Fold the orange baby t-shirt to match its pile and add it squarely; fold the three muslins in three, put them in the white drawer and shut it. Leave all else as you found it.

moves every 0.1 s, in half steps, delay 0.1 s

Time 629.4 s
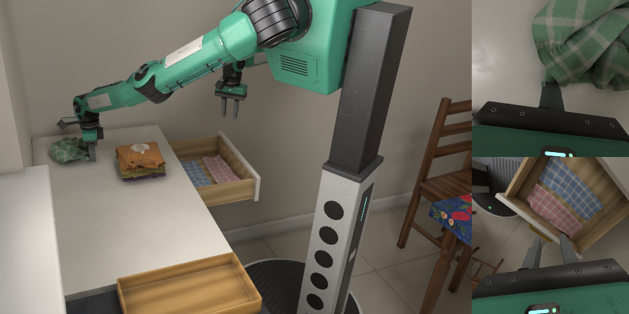C529 R505676646500600500404500529033e574617707 L382712612500600499475501597000e450615562

hold
L507502495
hold
hold
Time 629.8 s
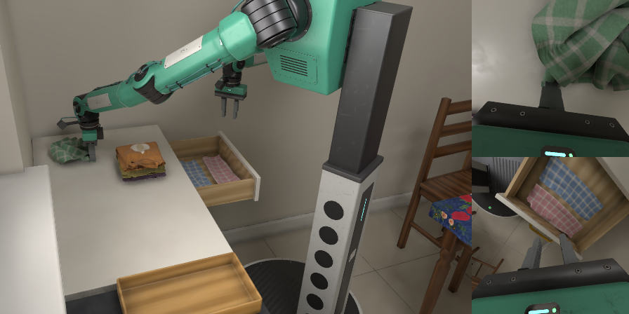C529 R505676646500600500404500529033e574617707 L382712612500600499476501597000e450615562

L507500495
hold
hold
L507502495
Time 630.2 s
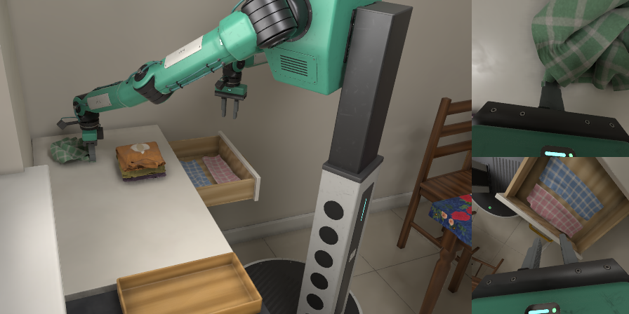C529 R504676646500600500404500529033e574617707 L382712612500600499476501597000e450616562

hold
hold
L507500495
hold
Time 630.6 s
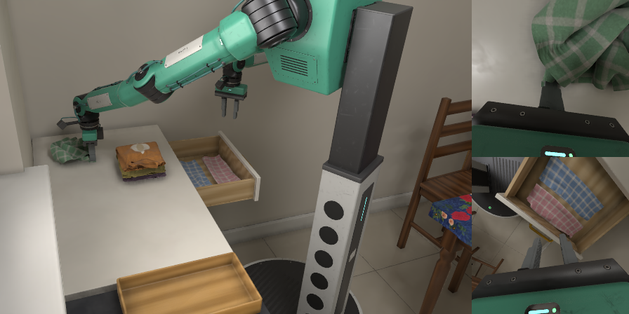C529 R505676646500600500404500529033e574617707 L382712612500600499475501597000e450615562

hold
hold
L508490497
L512484497498502500511
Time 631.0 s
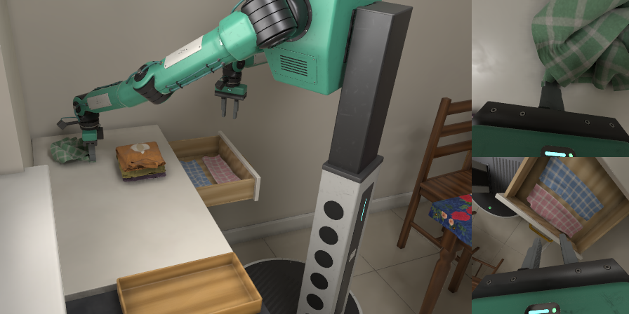C529 R505676646500600500404500529033e574617707 L382712612500600499476501597000e450616562

L510480497
L508478499500500500511
L506478497
L506480499502500500511
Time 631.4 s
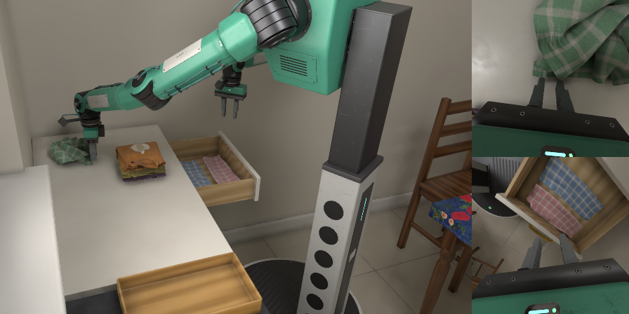C529 R504676646500600500404500529033e574617707 L383709611500600498476502597022e449618556

L506480497
L506480497
hold
hold
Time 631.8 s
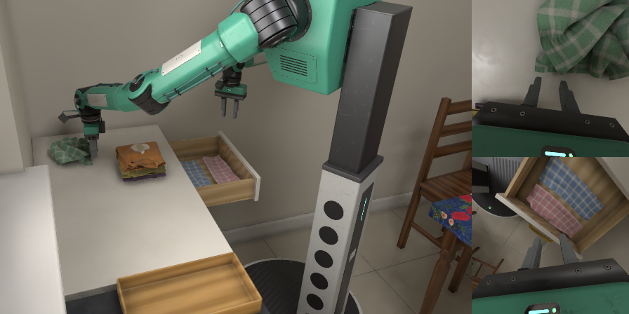C529 R504676646500600500404500529033e574617707 L384705611500600499476501597033e449619550

hold
L502496500
hold
hold
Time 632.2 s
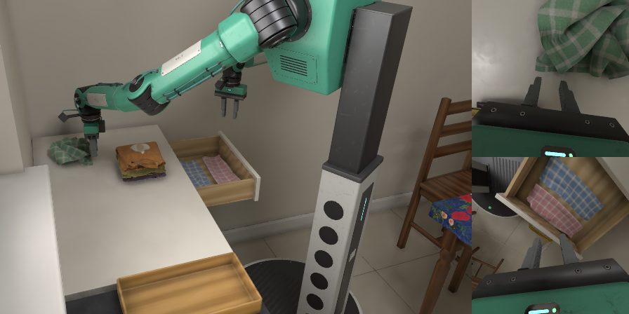C529 R504676646500600500404500529033e574617707 L384704611500600499476501597033e449619550

L502498498
L500498500
hold
hold
hold
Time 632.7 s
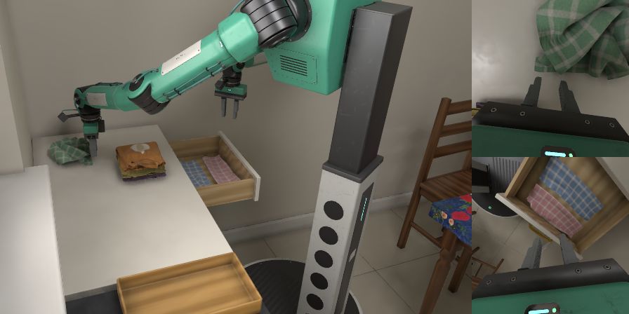C529 R504676646500600500404500529033e574617707 L384705612500600499476501597033e449619551

L501496494502514502500
L497496490502528504500
L495496487502534504500
L497494492502534504500
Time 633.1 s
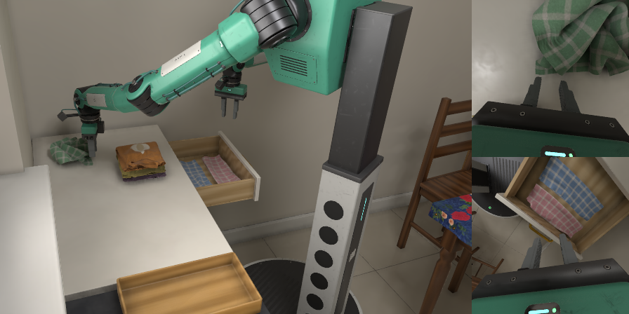C529 R504676646500600500404500529033e574617707 L383704610498600500489500599033e448619549

L497494492502534504500
L497496492502534504500
L497496492502536504500
L497496492502534504500
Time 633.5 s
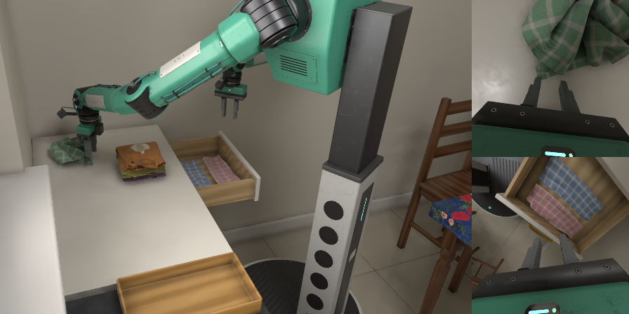C529 R504676646500600500404500529033e574617707 L382704609496600502514499599033e448620545

L495496489502534504500
L497496490502534504497
L497496492502534504500
L497496490502534504500
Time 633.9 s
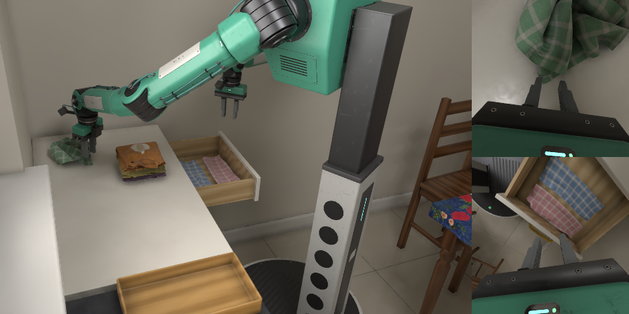C529 R504676646500600500404500529033e574617707 L381704607493600504539499592030e447620541

L497494492502534504500
L497498492502532504500
L495510493500520502500
L493520495
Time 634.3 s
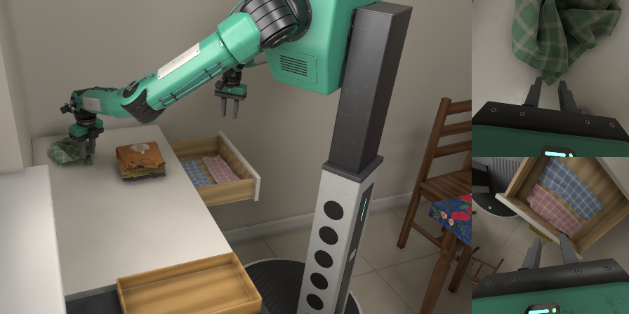C529 R504676646500600500404500529033e574617707 L379704605492599507559500581030e447620538

L496514500
hold
hold
hold
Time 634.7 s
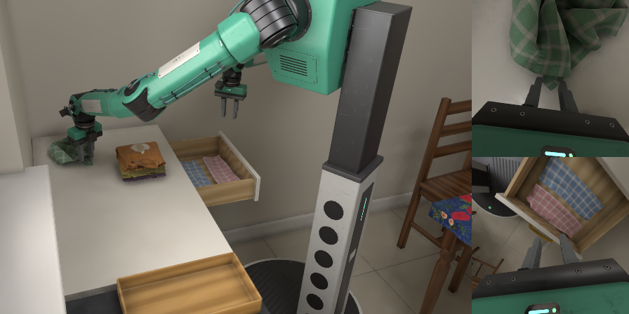C529 R504676646500600500404500529033e574617707 L378707605492599506560500580030e447620541

L502510498502500502500
L502522500
L502520502
L500508504
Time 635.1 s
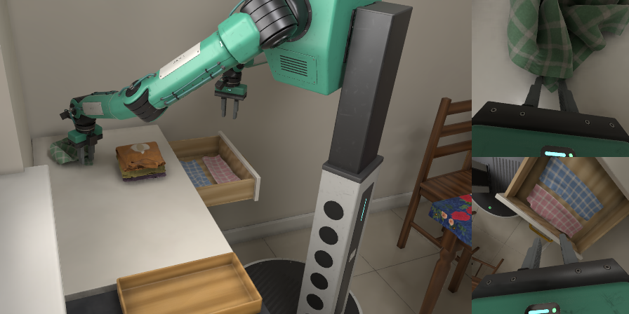C529 R504676646500600500404500529033e574617707 L378710605491599507560500580030e448621542

L500506502
L500506500
hold
hold
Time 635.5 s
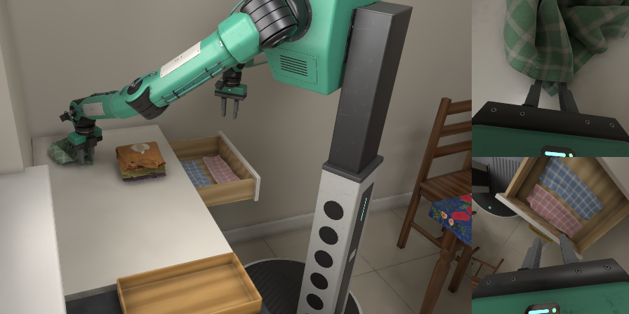C529 R504676646500600500404500529033e574617707 L377711606491599507560500580030e448620546

hold
L502498498500500500493
hold
hold
hold
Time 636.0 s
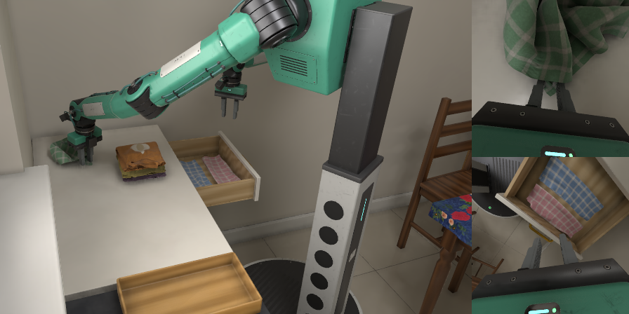C529 R504676646500600500404500529033e574617707 L377711606491599507560500580023e448620546

L504498498500500500496
hold
hold
hold
L502498498500500502495
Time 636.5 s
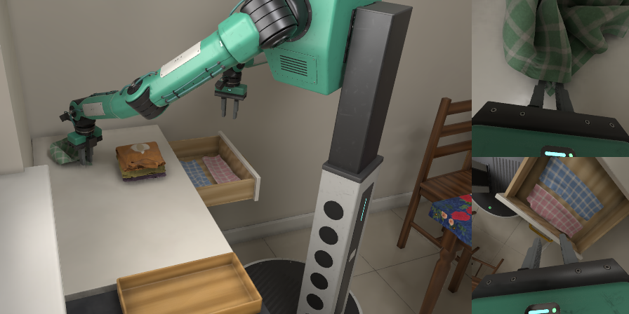C529 R504676646500600500404500529033e574617707 L378711606492599507560499580019e448620546

hold
hold
hold
L502500500500500500495
hold
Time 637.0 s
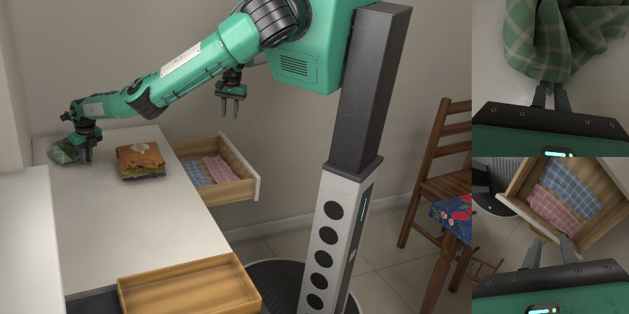C529 R504676646500600500404500529033e574617707 L377711606491599507560500580014e448620545

hold
hold
L504498498500500500497
hold
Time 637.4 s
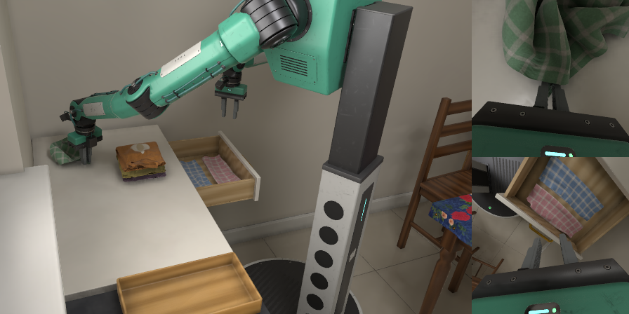C529 R505676646500600500404500529033e574617707 L377711606491599507560500580002e448620546

L502500498500500500505
hold
L504498500500500500495
hold
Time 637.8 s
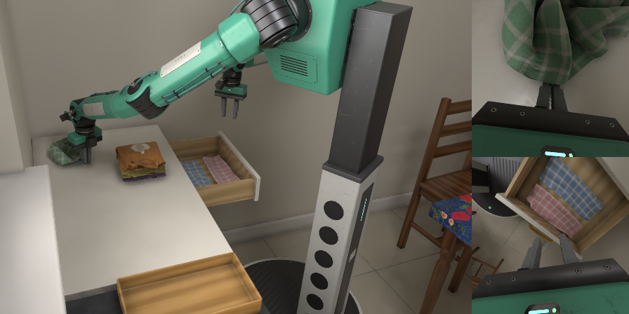C529 R505676646500600500404500529033e574617707 L377711606491599507560500580004e448620546

hold
hold
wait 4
L502478500
L504458502e486488482
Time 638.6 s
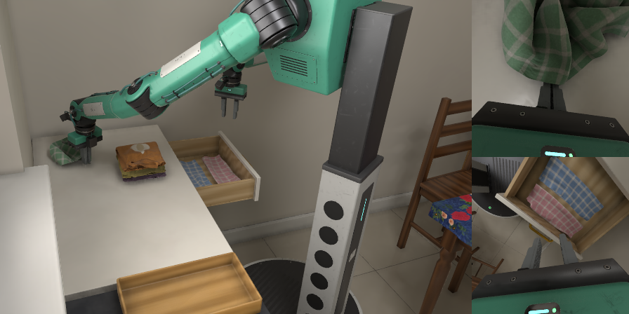C529 R504676646500600500404500529033e574617707 L378711606491599507560500580002e448620546

L502446502e482486480
L502446502498502500500e486484484
L502444504498514502500
L501442508499528506500
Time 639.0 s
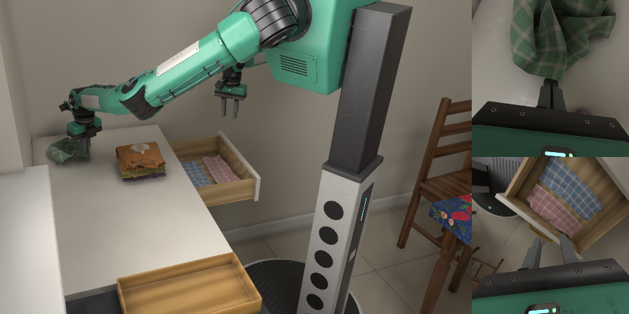C529 R504676646500600500404500529033e574617707 L378701607491599506561501579002e446618540

L499440506501534510500
L500440504499536510500
L500440504499536510500
L499442506499536510500
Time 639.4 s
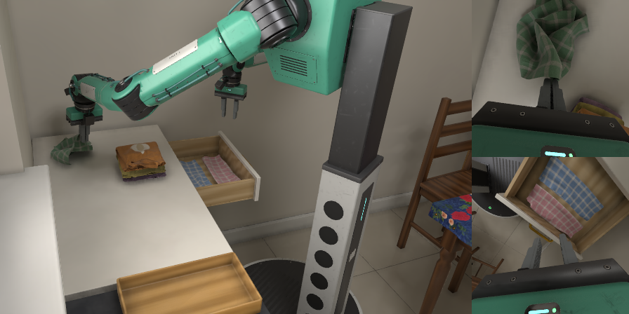C529 R504676646500600500404500529033e574617707 L377689608486599508579506562002e443615532

L501442506499536510500
L501440508499536510500
L499440506499536510500
L499442508499536508500
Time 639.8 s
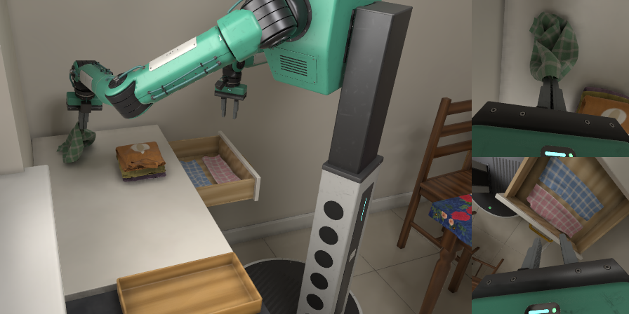C529 R504676646500600500404500529033e574617707 L377677610481597512591513539002e440612527

L499442506499534510500
L501442506499534510500
L502440504499534512500
L504442504497532512500e485472486
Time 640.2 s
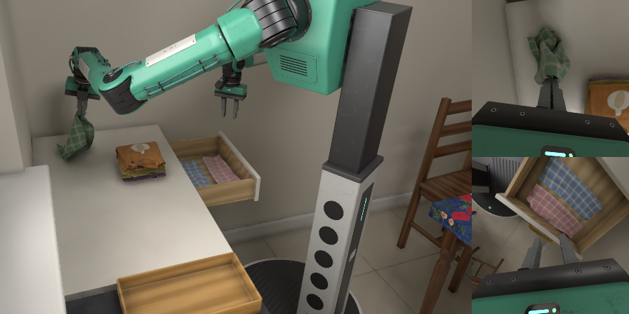C529 R504676646500600500404500529033e574617707 L376665611478596516597520515002e438607522

L506444503494532513500
L506442503494532513500
L506442503494532513500
L504442502496532514500
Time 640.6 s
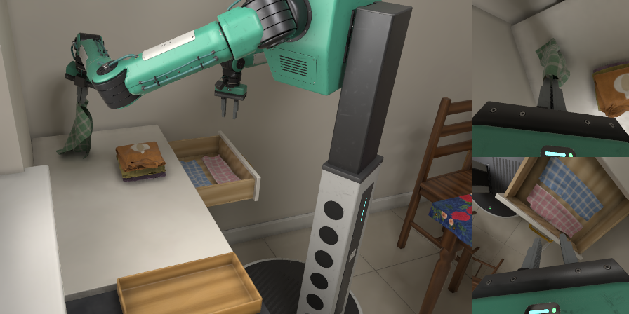C529 R504676646500600500404500529033e574617707 L377653612472594518595530491002e435602518

L506444503496532514500
L506444503494532513500
L505442505494532515500
L506444503494532515500
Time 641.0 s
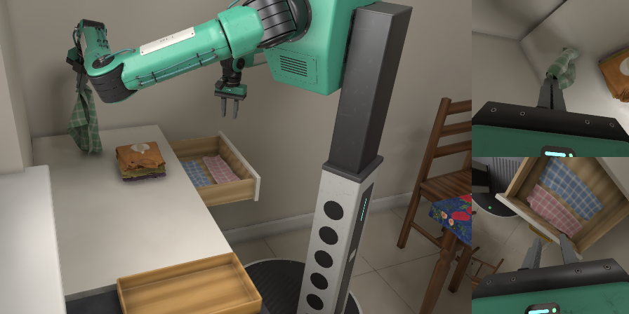C529 R504676646500600500404500529033e574617707 L377641612468592522587538468002e433597515

L505442505496532514500
L506442503496532514500
L508446503494530515500
L510452501492528515500
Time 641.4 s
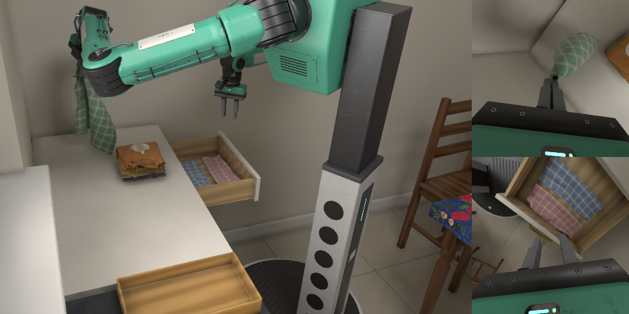C529 R504676646500600500404500529033e574617707 L378630613463589527572546448002e432592511

L512456501492526515500
L510456501492526517500
L512456501492528517500
L512454501492528515500
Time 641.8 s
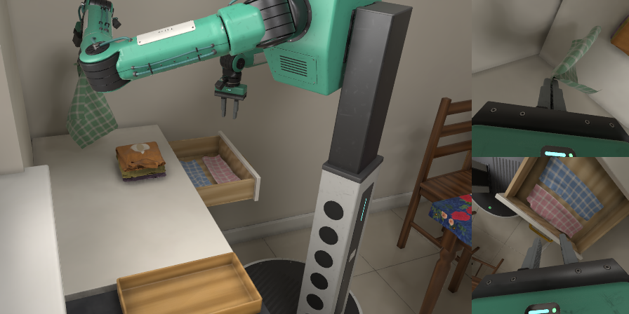C529 R504676646500600500404500529033e574617707 L380621613458586529555550433002e431588509

L510454499494528515500
L510454499494526517500
L512454501492526517500e495472493
L512454503492526517500e495472495
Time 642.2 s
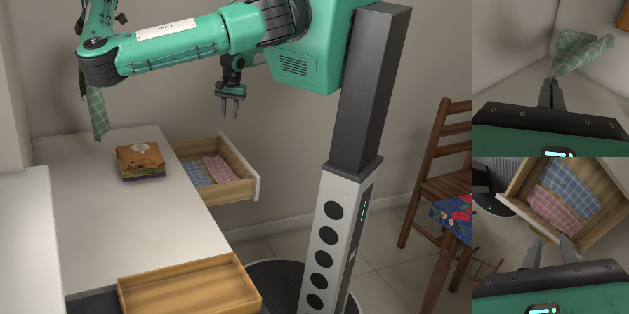C529 R504676646500600500404500529033e574617707 L382611613454582534534551421002e431584506

L512454501492528515500e497478494
L512458501494526515500
L508472501497516510500
L504490500498506504500
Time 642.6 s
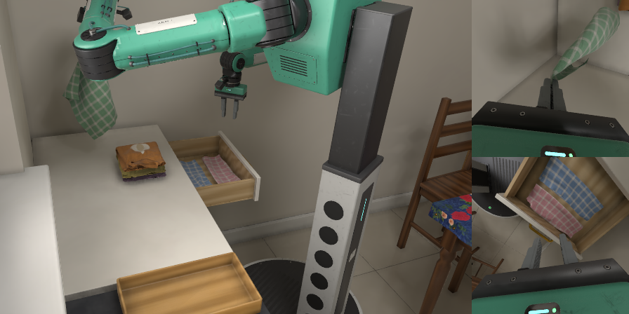C529 R504676646500600500404500529033e574617707 L383603614452579538513550414002e430579504

L504498500
L504498500
hold
hold
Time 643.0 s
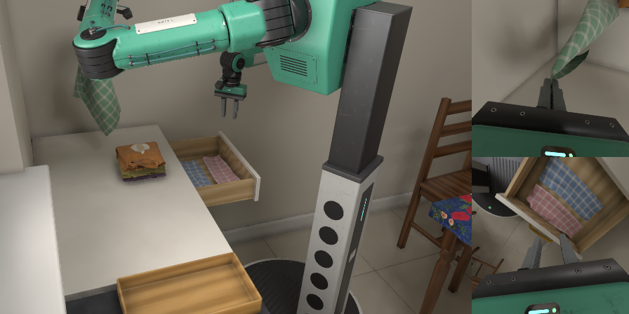C529 R504676646500600500404500529033e574617707 L383602614452579538512549414002e430578503

hold
hold
hold
hold
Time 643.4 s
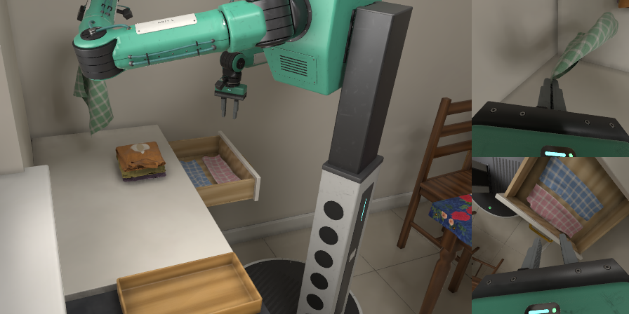C529 R504676646500600500404500529033e574617707 L383602614452579538512549414002e430578503

hold
hold
hold
hold
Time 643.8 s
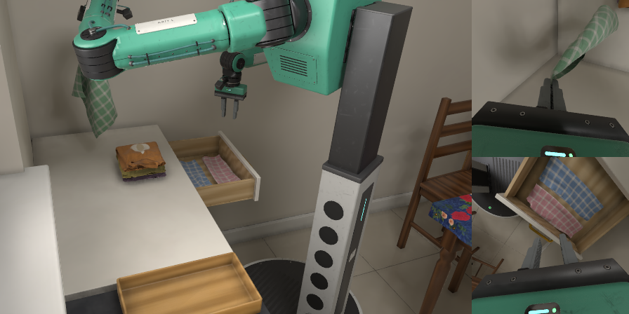C529 R504676646500600500404500529033e574617707 L383602614452579538512549414002e430578503

hold
hold
hold
hold
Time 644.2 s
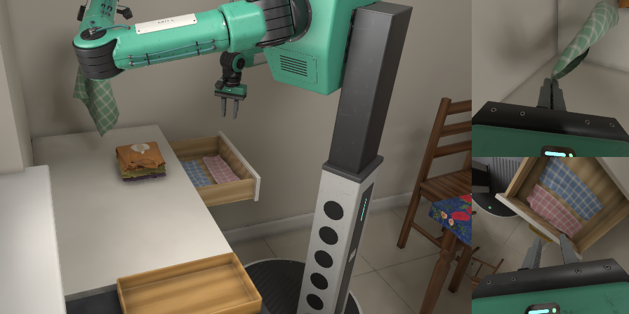C529 R504676646500600500404500529033e574617707 L383602614452579538512549414002e430578503

hold
hold
hold
hold
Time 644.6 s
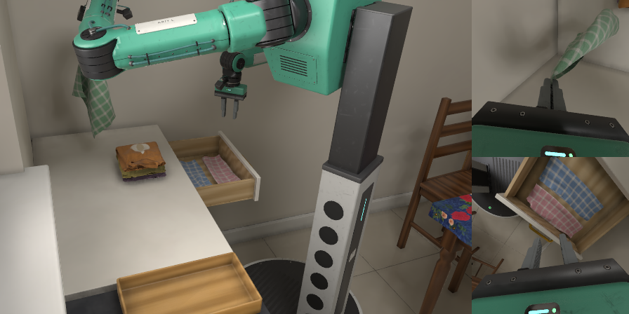C529 R504676646500600500404500529033e574617707 L383602614452579538512549414002e430578503

hold
hold
hold
hold
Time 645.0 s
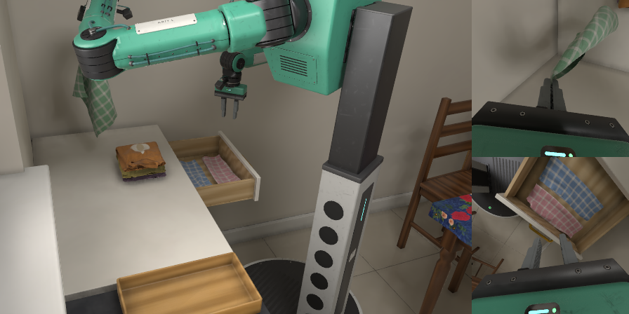C529 R504676646500600500404500529033e574617707 L383602614452579538512549414002e430578503

hold
hold
hold
hold
